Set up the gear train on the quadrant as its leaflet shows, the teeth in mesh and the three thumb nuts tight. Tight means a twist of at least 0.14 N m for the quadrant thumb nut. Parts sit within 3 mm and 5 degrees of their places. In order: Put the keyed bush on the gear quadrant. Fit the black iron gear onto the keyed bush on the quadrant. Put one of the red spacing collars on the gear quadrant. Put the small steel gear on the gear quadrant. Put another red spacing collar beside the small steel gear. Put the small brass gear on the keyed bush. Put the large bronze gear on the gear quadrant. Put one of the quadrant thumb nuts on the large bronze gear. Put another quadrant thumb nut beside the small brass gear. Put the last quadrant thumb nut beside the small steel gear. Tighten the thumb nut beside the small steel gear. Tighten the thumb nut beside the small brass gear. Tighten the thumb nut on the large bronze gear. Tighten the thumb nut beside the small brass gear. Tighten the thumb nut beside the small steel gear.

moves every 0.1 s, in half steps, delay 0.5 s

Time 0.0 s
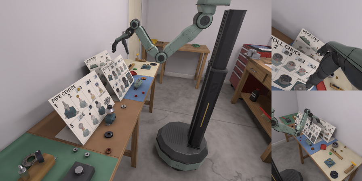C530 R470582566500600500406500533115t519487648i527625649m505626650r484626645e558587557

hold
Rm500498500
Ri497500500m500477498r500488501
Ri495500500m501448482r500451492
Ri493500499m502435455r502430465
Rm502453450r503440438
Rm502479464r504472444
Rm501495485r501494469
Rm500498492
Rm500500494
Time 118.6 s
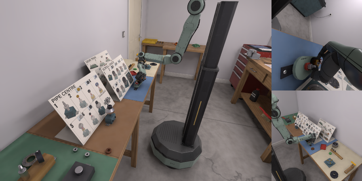C530 R511651562454585474545497411015t522532629i524578631m508554576r486551567e596591565

Rt498490505i498510503m500500507
Rt497490510i498509507m500500507r500499507
Rt496493512i498506510m500500507r500499506
Rt496496507i498504507m500499506r500499506
Rt498500502i498504505
Rt499500500i499503502
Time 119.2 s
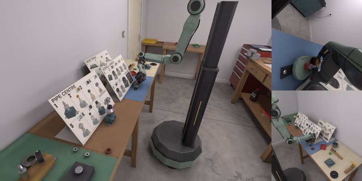C530 R511651561454585474545497411027t522524630i523587631m508553580r486550571e596591565

Rt501499500
Rt502498501
hold
hold
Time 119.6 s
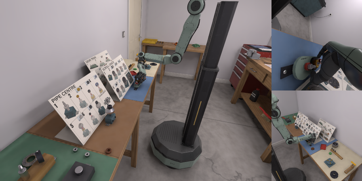C530 R511651561454585474545497411040t518515642i520595641m508552588r486548579e596591565

R500490500
R500478500
R506466512500508500500
R514456530502522501500
R520460548503534500500
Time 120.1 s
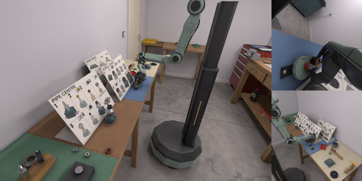C530 R511651561454585474545497411042t519514642i519598643m508552589r486548579e596591565

R526474563501544498500
R528488570501550498500
R527496571504552498500
R527502571504552498500
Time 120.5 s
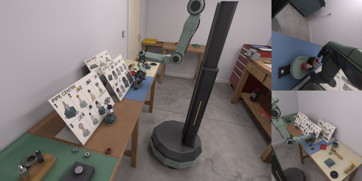C530 R512645564453585477541497409042t519514642i519598643m508552589r486548579e600592564

R529508572504552498500
R527514571503550497500
R526522570503550497500
R522532559504542498500
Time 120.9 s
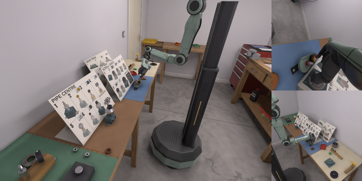C530 R517640578449586495508498400042t519514642i519598643m508552589r486548580e610593560

R517540542504530498500
R508540525501518498500
R502532510501508498500
R500520503
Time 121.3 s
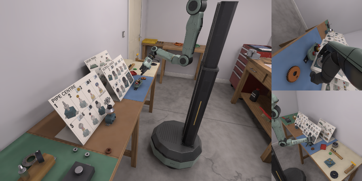C530 R523642593452587513474500403042t519514642i519598643m508552589r486548580e615593556

R500510500
hold
hold
hold
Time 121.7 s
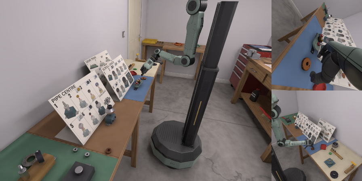C530 R527650604458587524451501413042t519514642i519598643m508552589r486548580e617593553

hold
hold
R501508498
R501516498
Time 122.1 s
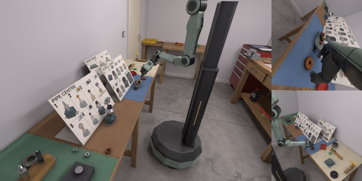C530 R527652604458587525451502413042t519514642i519598643m508552589r486548580e617593553

R500524500502502501500
R500526500
R501524498500500500500
R500518500
R502512501
R500506500
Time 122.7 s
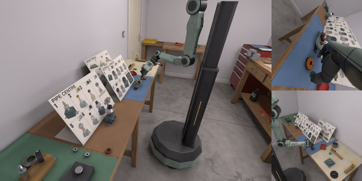C530 R527655603458587525451502413042t519514642i519598643m508552589r486548580e617593553

R500502500
hold
hold
R500508500t500502497i500498497
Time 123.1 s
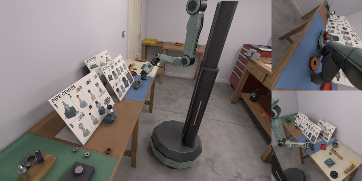C530 R527660603458587526450502413042t519514642i519598643m508552589r486548580e617593553

R500516500t501505491i501495492
R500518500t502506491i502494492
R500516500t503505492i502493492
Rt502505494i501494495
Rt500500501i500498500
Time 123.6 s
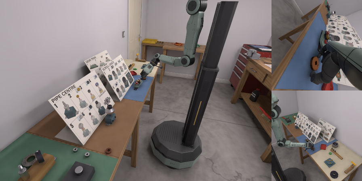C530 R527660604458587526450502413042t519514642i519598643m508552589r486548580e617593553

Rt500506501i501492500m500500499r500500499
Rt500513500i502485498m500500496r500500496
R501506498t502520496i503479494
Rm500500496r500500496
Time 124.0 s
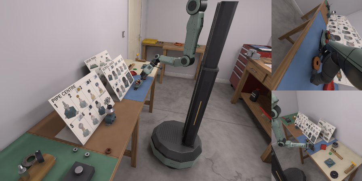C530 R526663604458587526450501413033t521520632i521593633m508552589r486548580e616593554

Rt503520494m500500496r500500497
R500502500m500500496r500500497
R500500500t504519495m500500496r500501497
R500496500i503482494m500500496r500501497
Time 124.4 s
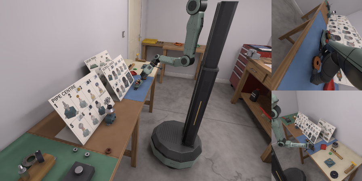C530 R527663604458587526450502413031t520522633i521591633m508552587r486548577e617593554

R500492500
R500488500m500500497r500501497
R498478499500502500500
R485452496500510500500t501520494m500501498r500501498
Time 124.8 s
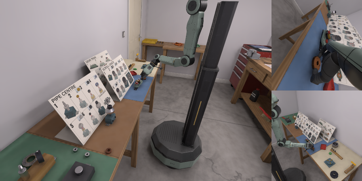C530 R527662603458587526450502413029t519523632i521590632m508552582r486548573e617593554

R472426490500518500500
R461426484500528500500m500501499r500501499
R456442477500536500500
R456456475500540503500
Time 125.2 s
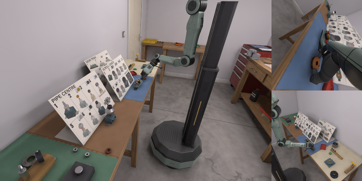C530 R527660604458587526450502413030t522522633i522589632m508552578r486550570e617593553

R462466474500540503500
R469474472500536503500
R474480471500536503500
R479484472499534502500
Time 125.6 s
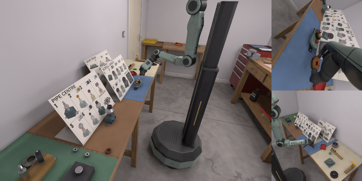C530 R520646601464587533436503423030t522522633i522589632m508554576r486551568e621592551

R482486472499532502500
R487490471500532503500
R490492471502532501500
R491494470500534500500
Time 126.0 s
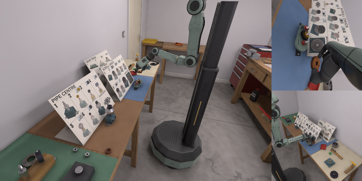C530 R513639596475587542416502446030t522522633i522589632m508554576r486551568e626592551

R495496468499534502500
R499498466499536502500
R503500464500538500500
R507504459500538500500
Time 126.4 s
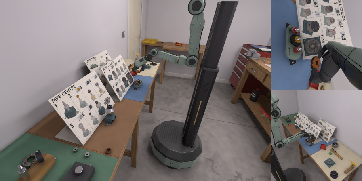C530 R510637590486587547405502469030t522522633i522589632m508554576r486551568e627592554

R513510459500538500500
R516516461500534500500
R518520468500528500500
R511522483498516499500
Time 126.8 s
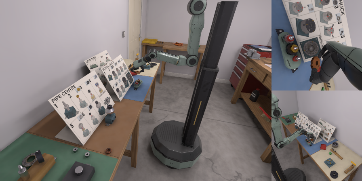C530 R509636584498587549400501493030t522522633i522589632m508554576r486551568e626592556

R505522494
R501516498
R500508500
hold
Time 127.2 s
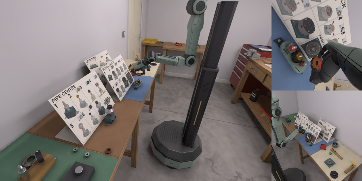C530 R513639574512587548403501523030t522522633i522589632m508554576r486551568e620593558

Rt500520493i502484495
hold
hold
hold
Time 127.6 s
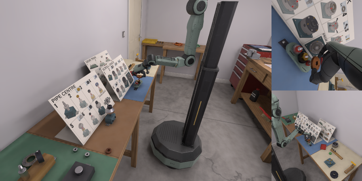C530 R514643572515587547404501528030t522522633i522589632m508554576r486551568e620593558

R500500500498498496500
R497504500496492489500
R496508502496492489500
R497508500497496495500
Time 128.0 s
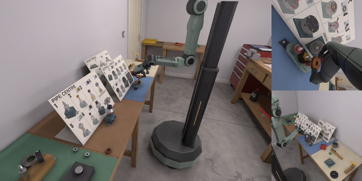C530 R514643572515587547404502528030t521522633i522589632m508554576r486551568e620593558

R500508500
R500508500500500500500
R500508500
R498508499
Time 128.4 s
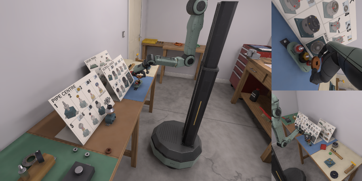C530 R514644573518587546403507524030t521522633i522589632m508554576r486551568e618593558

R500506500
R500504500
R501504498
R501504498
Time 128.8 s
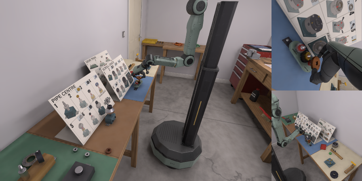C530 R514646573519587545403509523030t521522633i522589632m508554576r486551568e618593558

R500504500
R500506500
R500508500
R500508500
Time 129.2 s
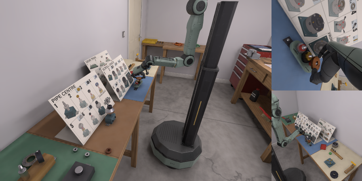C530 R514648573519587546403509523030t521522633i522589632m508554576r486551568e618593558

R500504500
R500502500
hold
R500500500
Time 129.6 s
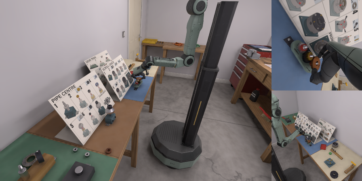C530 R514649573519587546403509523030t521522633i522589632m508554576r486551568e618593558

hold
hold
R500500500t500510497i501492499
Rt500499500i500499500
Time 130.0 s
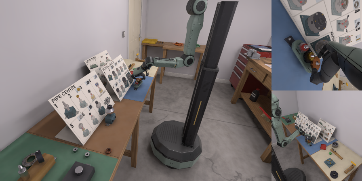C530 R514651573519587546403509523030t521522633i522589632m508554576r486551568e618593558

Rt500499501i500500501
Rt499499502i500501502
Rt497499504i499501503
Ri499501504
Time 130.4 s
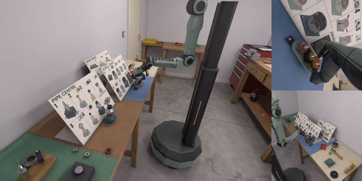C530 R514651573519587545403508523030t521522633i522589632m508554576r486551568e618593558

Rt496495509i498505509m500500501r500500501
Rt498495508i499505509m500499506r500498505
Rt500496505i499505506m500500507r500499506
Rt501499500i500502501m500500507r500499506
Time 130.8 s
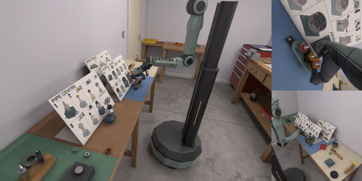C530 R514650573519587545403509523033t520521634i521591634m508554576r486551568e618593558

Rt502500498m500500507r500499506
Rt502500499i500500499m500499506r500499505
Rr500499504
R500498500t501499500m500500502
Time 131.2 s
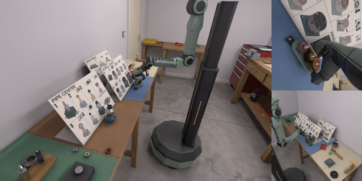C530 R514651573519587545403509523041t517515644i519597644m508553581r486550572e618593558

R500490500
R500476500
R500450500
R499418502
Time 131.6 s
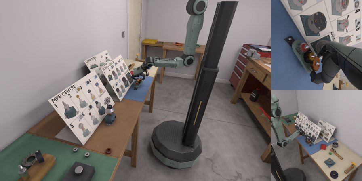C530 R514651573519587545403509523041t519515642i519598644m508552588r486549578e618593558

R493392505500498500500
R491380508501494498500
R487378513501490498500
R482378519503488500500
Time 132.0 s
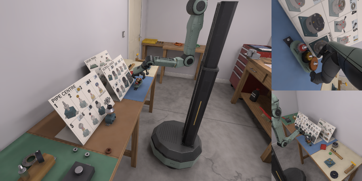C530 R514645573518587546403508523042t520514642i519598644m508553589r486548579e618593558

R478380524503486500500
R474384528503480500500
R473390533502474501500
R477396538503470503500
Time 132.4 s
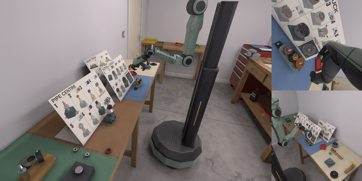C530 R512619574515587546402508518042t520514642i519598644m508553589r486548579e613593557

R480406543503464503500
R486418548503458503500
R496434549503454505500
R506452546503454505500
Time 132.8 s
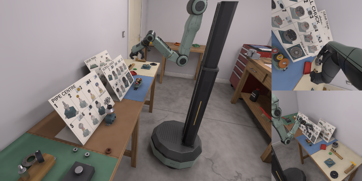C530 R507596579508587549400507505042t520514642i519598644m508553589r486548579e604592557

R520474542502456504500
R531492538500456503500
R536510532499460504500
R538530523499466504500
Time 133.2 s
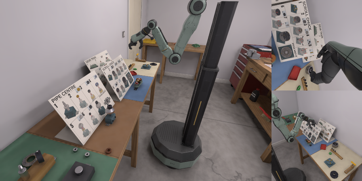C530 R502575590488585551404504471042t520514642i519598644m508553589r486548579e589590563

R533538514500478503500
R516532505500490500500
R506520499
R500510500
